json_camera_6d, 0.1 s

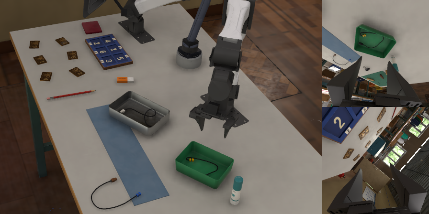R -285 -368 2091, -70 64 -31, 37 -5 -93, 75. L 156 69 1561, -17 91 37, 91 29 -29, 69. Camera 1170, 4 -78 -63
{"right": {"position": [-0.285, -0.368, 2.091], "rotation": [0.612, 0.763, 0.207, 0.373, -0.048, -0.926], "gripper": 0.075}, "left": {"position": [0.156, 0.069, 1.561], "rotation": [0.370, -0.292, 0.882, 0.914, 0.287, -0.288], "gripper": 0.069}}

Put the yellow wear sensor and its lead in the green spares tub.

{"right": {"position": [-0.285, -0.368, 2.091], "rotation": [0.612, 0.764, 0.207, 0.373, -0.048, -0.927], "gripper": 0.075}, "left": {"position": [0.162, 0.041, 1.567], "rotation": [0.370, -0.291, 0.882, 0.914, 0.286, -0.288], "gripper": 0.075}}
